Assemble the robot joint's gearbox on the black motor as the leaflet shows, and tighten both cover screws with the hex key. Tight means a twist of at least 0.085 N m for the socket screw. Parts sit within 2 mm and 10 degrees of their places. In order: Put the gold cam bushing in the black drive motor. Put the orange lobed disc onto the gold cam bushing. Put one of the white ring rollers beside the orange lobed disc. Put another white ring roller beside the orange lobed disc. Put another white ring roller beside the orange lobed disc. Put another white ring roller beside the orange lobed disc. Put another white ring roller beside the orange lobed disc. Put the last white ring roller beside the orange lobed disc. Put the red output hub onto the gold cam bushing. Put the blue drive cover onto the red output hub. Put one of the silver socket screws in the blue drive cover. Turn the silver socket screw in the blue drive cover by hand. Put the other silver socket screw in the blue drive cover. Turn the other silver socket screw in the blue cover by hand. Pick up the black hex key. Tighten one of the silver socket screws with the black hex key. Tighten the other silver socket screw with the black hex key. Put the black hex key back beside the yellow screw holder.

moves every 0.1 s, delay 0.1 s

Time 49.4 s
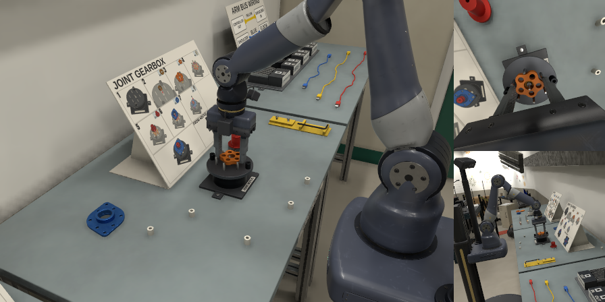C531 R505628457499600500590500457056e559513423

hold
R501501498
R501502498
R501501497
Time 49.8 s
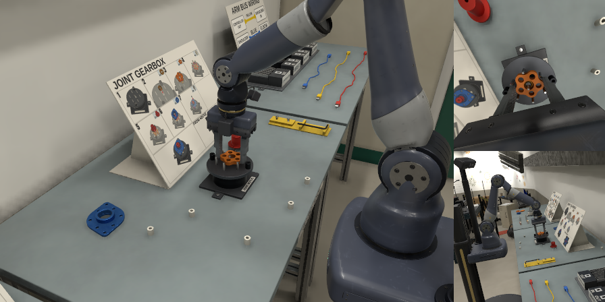C531 R505628457500600500590500457056e559513423

R500501497
hold
R499501499
hold
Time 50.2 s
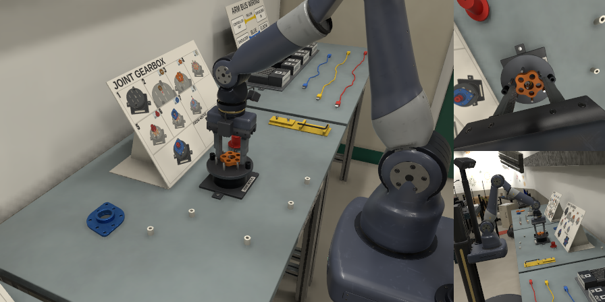C531 R505628456500600500590500457056e559513422

R498502499
R498501500
hold
R499501501
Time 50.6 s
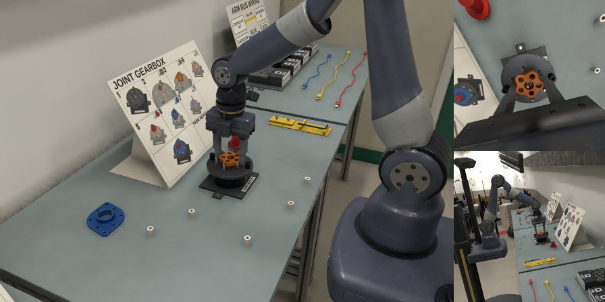C531 R505628456500600500590500457056e558513423

R498501501
R498501502
R499501502
R499501502
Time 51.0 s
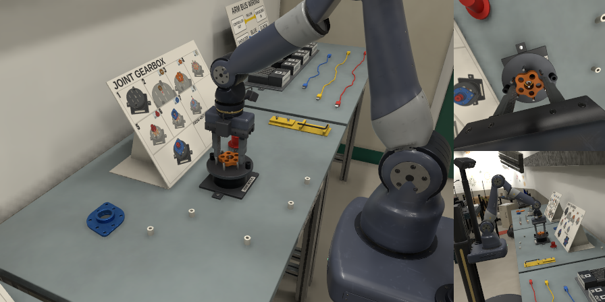C531 R504628456500600500590500457056e558513423

R500502503
hold
R501501503
R501501503
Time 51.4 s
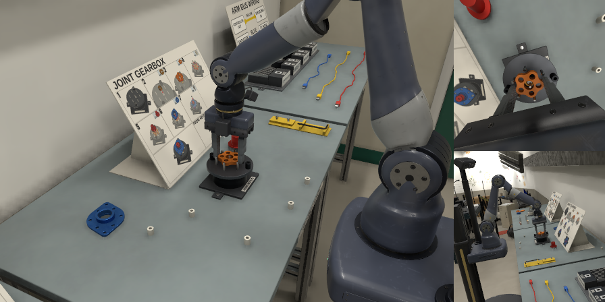C531 R504628457500600499590500457056e558513423

R502501504
hold
R502501500
R503501499
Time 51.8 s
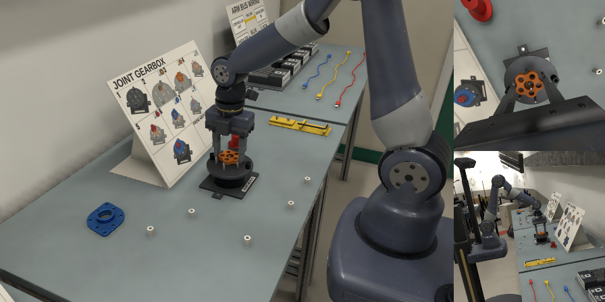C531 R504628458500600500590500457056e558513423

hold
R503502499
hold
R503501498
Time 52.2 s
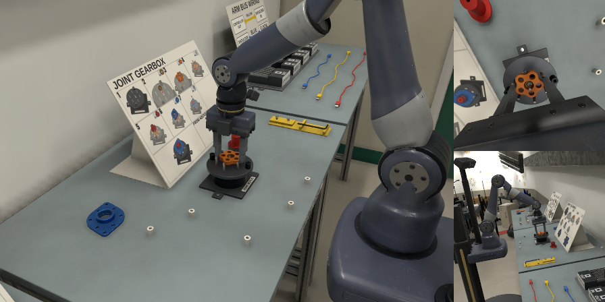C531 R505628457499600500590501457056e559513423

hold
hold
R501501498
hold
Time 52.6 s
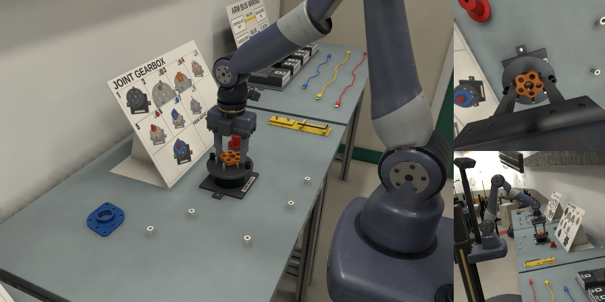C531 R505628457500600500590500457056e559513423

R500501498
R499501498
R498501499
R498501500
